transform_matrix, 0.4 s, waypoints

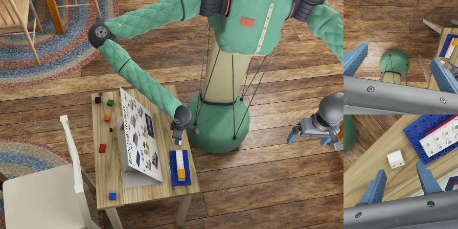R 595 -349 80, 0 0 -100, 97 -26 0, 53. L 836 77 525, 0 0 -100, 0 -100 0, 110. Base. Camera 1369 -427 1467, -55 2 -84, -3 100 5
right matrix: 0.255 0.967 0.005 0.595 0.967 -0.255 0.001 -0.349 0.002 0.004 -1.000 0.080; gripper: 0.053
left matrix: 1.000 0.000 -0.002 0.836 0.000 -1.000 0.002 0.077 -0.002 -0.002 -1.000 0.525; gripper: 0.110
base: 0.000 0.000 0.000

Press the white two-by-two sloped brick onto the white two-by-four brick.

right matrix: 0.126 0.992 -0.007 0.583 0.992 -0.126 -0.001 -0.350 -0.002 -0.007 -1.000 0.052
left matrix: 1.000 0.000 -0.001 0.836 0.000 -1.000 0.003 0.077 -0.001 -0.003 -1.000 0.524
